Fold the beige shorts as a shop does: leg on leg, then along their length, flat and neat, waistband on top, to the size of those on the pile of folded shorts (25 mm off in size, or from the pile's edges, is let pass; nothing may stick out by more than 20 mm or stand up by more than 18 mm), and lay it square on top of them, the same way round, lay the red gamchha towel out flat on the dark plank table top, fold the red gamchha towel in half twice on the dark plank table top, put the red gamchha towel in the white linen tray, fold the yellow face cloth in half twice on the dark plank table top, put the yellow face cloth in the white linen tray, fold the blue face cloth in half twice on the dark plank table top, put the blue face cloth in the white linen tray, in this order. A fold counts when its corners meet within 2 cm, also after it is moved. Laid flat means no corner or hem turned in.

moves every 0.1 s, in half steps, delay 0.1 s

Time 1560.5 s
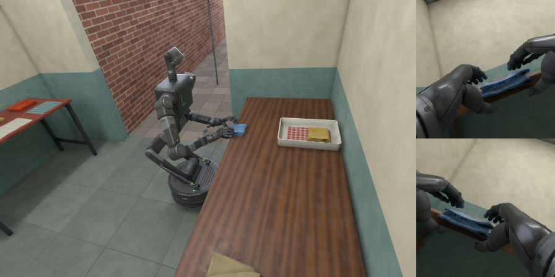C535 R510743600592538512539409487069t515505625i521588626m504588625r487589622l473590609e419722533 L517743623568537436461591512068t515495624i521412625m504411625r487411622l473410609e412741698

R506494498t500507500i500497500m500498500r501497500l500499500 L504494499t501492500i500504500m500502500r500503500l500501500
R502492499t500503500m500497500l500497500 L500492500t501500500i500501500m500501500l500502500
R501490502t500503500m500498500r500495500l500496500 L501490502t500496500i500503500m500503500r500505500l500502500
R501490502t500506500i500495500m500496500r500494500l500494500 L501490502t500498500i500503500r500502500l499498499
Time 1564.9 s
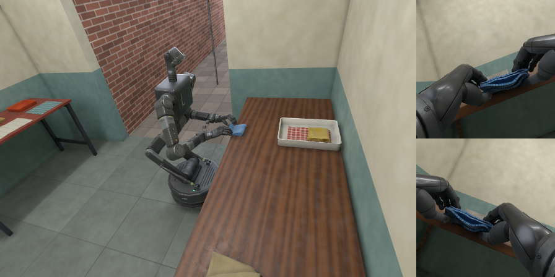C535 R508741600586549514550415484012t515532625i521558626m504559627r488556622l473559609e417720530 L516741623562548438450585516009t516463624i521439625m504438625r488442622l473440609e414741704

R501504502t500503499i500492499m500497498r500494500l500495500 L501502502m500504499
Rt500506499m500495498r500494500l500495500 Lr500501500
Rt500513497i499493498m500494498l500495500 L500500500l500501500
Rt501519494i499492496m501492497r500497499l500497500 Lt501488496
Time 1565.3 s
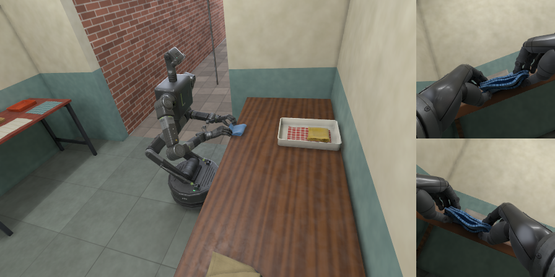C535 R508741600586548514550415484011t515530626i522555627m504558627r487550623l472552609e417720531 L516741623562548438450585516009t516463624i521439625m504438625r488443622l473441609e414741704

Rt501523493i499489495m501491496l500498500
Rr500498499
hold
Rt501519494 Lr500501500
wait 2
R502496499501498504500 L504494501502502506500
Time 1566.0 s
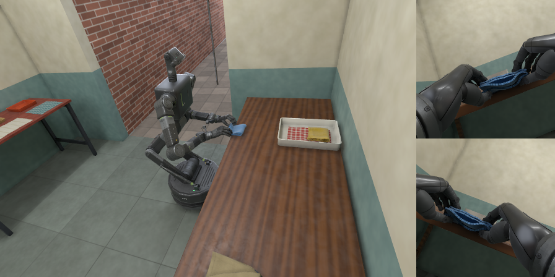C535 R508741600586548514550415484008t516535625i522557627m504559627r487548622l472549609e417720531 L516741623562548438450585516009t516463624i521439625m504438625r488444622l473442609e413741704

R504490499503498510500e507486489 L504486501503502510500
R508480498505500515500 L508476499504500513500
R508472499506500517500 L508472498505500515500
R510470499506500519500 L510468497506500517500
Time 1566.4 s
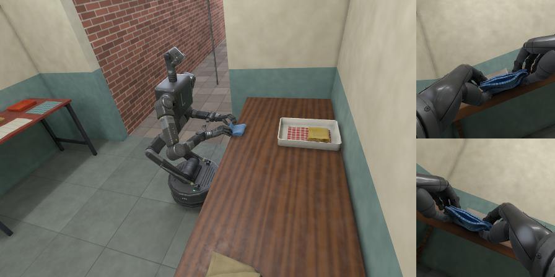C535 R509739600584553515555418482007t516535625i522557627m504558627r487547622l472549609e418718529 L517739623559553439445582518009t516463624i521439625m504439625r488444622l473442609e417741707

R510468497506498519500 L510468497506500519500
R513468496506498519500 L512468498506500519500
R513470496506500519500 L514470498506500519500
R516470497506500519500 L516470497506500519500
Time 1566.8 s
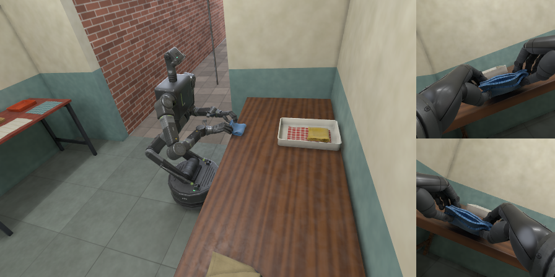C535 R510734599576562518565427480007t515535625i522556627m504557627r487547621l472549609e420715526 L518734622552562441436574521009t516463624i521439625m504439625r488444622l473442609e425742710

R516472497504500520500 L515472495506500519500
R517472494504500518500 L517472494506500519500i499507498
R519472494506500519500 L519474494506502519500m500504499
R521474493506500519500 L522474495506500519500e572498487
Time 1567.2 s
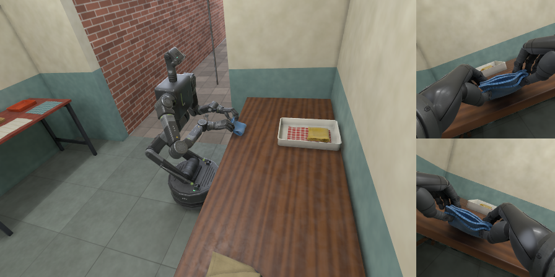C535 R513729598568571520573436477007t515535625i522556626m504557627r487547621l472549609e424710525 L521729621544570444427564523009t516463624i521439625m504439625r488444622l473442609e437743710

R522474495506500519500i498488496 L522474495506500519500t501488496i500507498e570496481
R523476494506500519500 L523474494506500519500l500501500
R525476494506500519500 L525476492506500519500
R527478491506500519500 L527478491506500519500i499507498e575486480
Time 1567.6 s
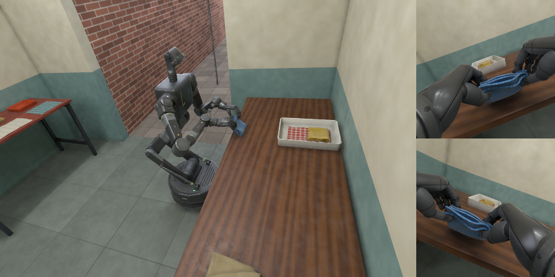C535 R517724597558578524581447474007t515534626i521556627m504557626r487547621l472549609e430705523 L524724620534578447419553526009t515464624i521440625m504440625r488444622l473442609e450743706

R529476491506500519500 L529478491506500519500e587478488
R529474491506500519500e534460493 L531474492506500519500e584474485
R531472492506500519500 L531472492506500519500i500507498
R530468490507500521500 L531466492507500521500
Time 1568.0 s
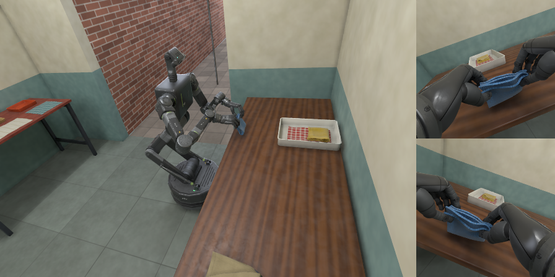C535 R522720596548584527587460472007t514534626i521555626m504556626r487547621l472549609e436699522 L530720618523584450413541528009t515464624i521440625m504440625r488444622l473443609e466739702

R532464489505500522500 L531464492507500523500t501487495r500501500e580462469
R532460489504500520500 L532460489506500519500e584452481
R535460491505500515500 L535462491505500515500e573454485
R535460491503500510500 L537460490503500510500
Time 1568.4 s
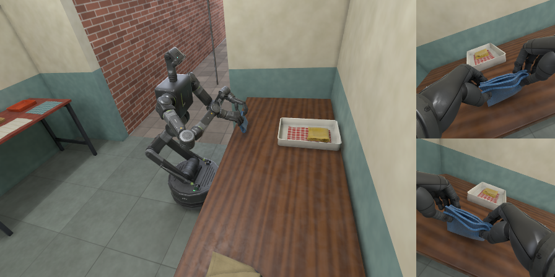C535 R528714593536588530592473471007t514534626i521555626m504556626r487547621l472549609e443691522 L536714616511588454408527530009t515464624i521441625m504440625r488445622l473443609e481732697

R536462488502500506500 L537462490502500506500
R538462488501500504500 L536462488e546462485
R540464487 L540464487501500502500e552454498
R542466488501500502500 L542466488501500502500e547456495
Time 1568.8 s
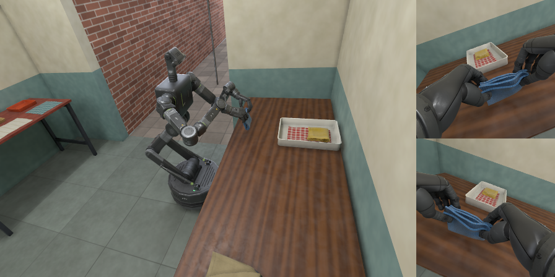C535 R535707591531589532593479470007t514534626i521555626m504556626r487547621l472549609e448685523 L543707614507589456407522530009t515464624i521441625m504440625r488445622l473443609e491725692

R542468488 L544468488
R544470488 L544470488
R544474486500500500500 L544472486500500500500
R544476486e521478512 L544474486
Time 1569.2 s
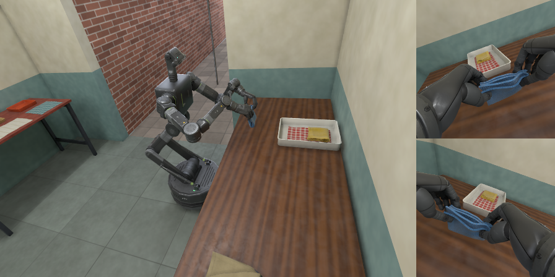C535 R544701588530590532593480471007t514534626i521555626m504556626r487547621l472549609e452681525 L552701611506590456407521530009t515464624i521441625m504440625r488445622l473443609e498717690

R546478485 L546478485e529462493
R546478485 L546480487e532456502
R546482487 L547482489e529460499
R538484488 L539484489
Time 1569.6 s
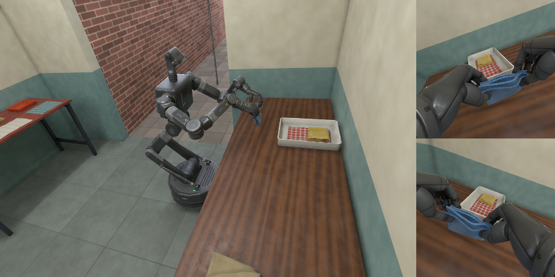C535 R553697585529590533593480471007t514534626i521555626m504556626r487547621l472549609e456678528 L561697608505590457407520531009t515464624i521441625m504440625r488445622l473443609e504710688

R529490491 L527490491
R513492494 L513494496
hold
hold
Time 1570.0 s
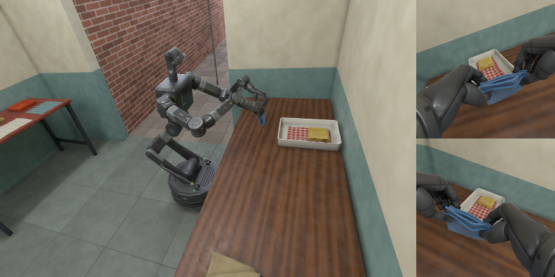C535 R560695583530590533593480471007t514534626i521555626m504556626r487547621l472549609e459676530 L568695606505590457407520531009t515464624i521441625m504440625r488445622l473443609e507705686

R499498503
hold
L498498501
hold
R494496502 L496496501
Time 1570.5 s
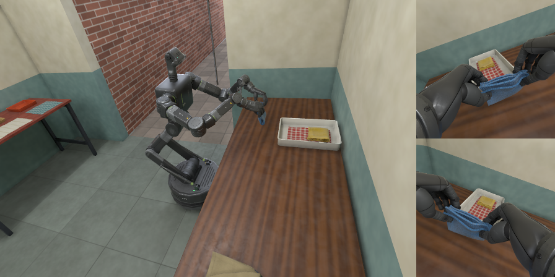C535 R560695583530590533593480470007t514534626i521555626m504556626r487547621l472549609e459676530 L568695606506590456407521530009t515464624i521441625m504440625r488445622l473443609e507705686

L494496502
hold
hold
hold
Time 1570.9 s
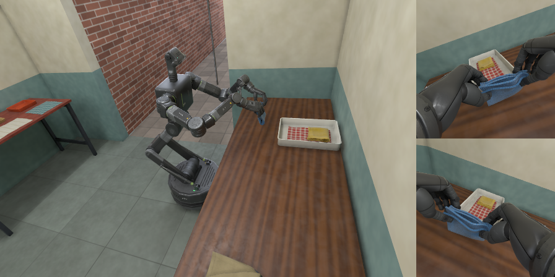C535 R560695583530590533593480470007t514534626i521555626m504556626r487547621l472549609e459676530 L567695606506590456407521530009t515464624i521441625m504440625r488445622l473443609e507706687

hold
L498496501e508488510
Le517472532
Le524458549
L499498503e526452553
Le524448549
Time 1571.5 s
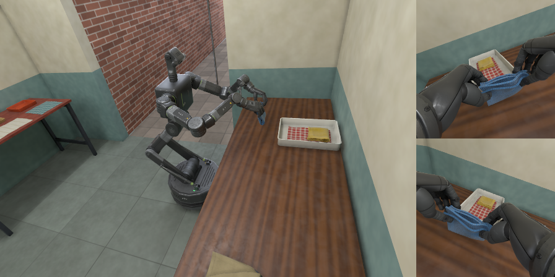C535 R560695583530590533593480470007t514534626i521555626m504556626r487547621l472549609e459676530 L567695606506590457407521530009t515464624i521441625m504440625r488445622l473443609e509701692

Le523444545
Le520442542
Le516442537
Le513454525
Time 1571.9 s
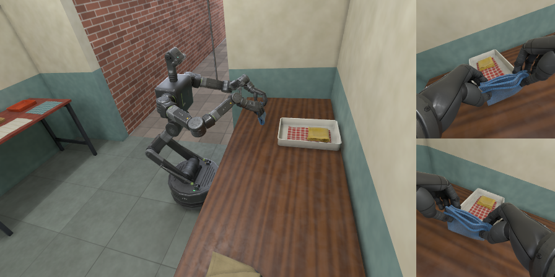C535 R560695583530590533593480470007t514534626i521555626m504556626r487547621l472549609e459676530 L567695606506590457407521530009t515464624i521441625m504440625r488445622l473443609e514691701

hold
hold
hold
hold
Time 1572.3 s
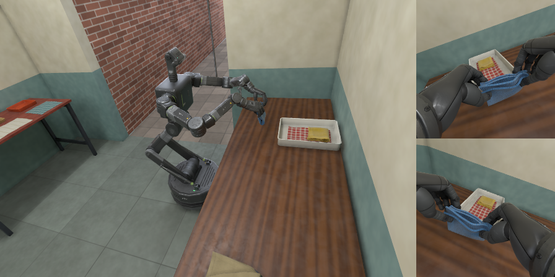C535 R560695583530590533593480470007t514534626i521555626m504556626r487547621l472549609e459676530 L567695606506590456407521530009t515464624i521441625m504440625r488445622l473443609e515685705

hold
hold
B504500500
B512500500
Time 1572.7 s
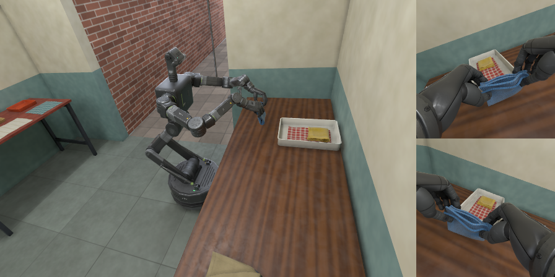C535 R560695583530590533593480470007t514534626i521555626m504556626r487547621l472549609e459676530 L567695606506590456407521530009t515464624i521441625m504440625r488445622l473443609e515685705

B521500500
B530500500
B538500501
B545501501
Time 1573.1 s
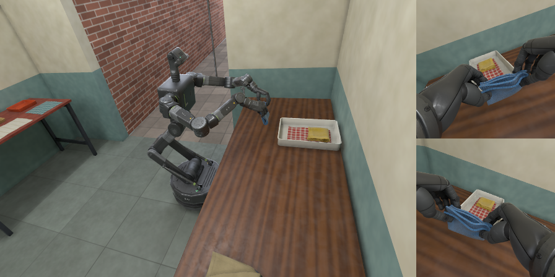C535 R567695581530590532593479470007t514534626i521555626m504556626r487547621l472549609e467676527 L574695604506590456407521530009t515464624i521441625m504440625r488445622l473443609e523685702

B550501501
B554500500
B557500501
B558500501
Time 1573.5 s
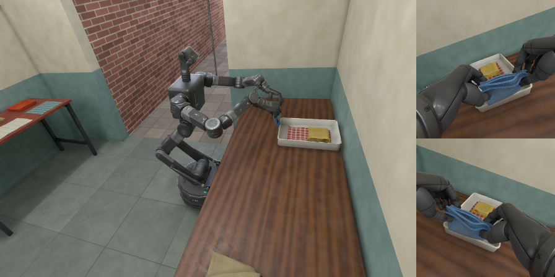C535 R587695575530590533593480471007t514534626i521555626m504556626r487547621l472549609e487676521 L595695598506590456407521530009t515464624i521441625m504440625r488445622l473443609e543685696

B559501501
B557501500
B554501501
B549500501
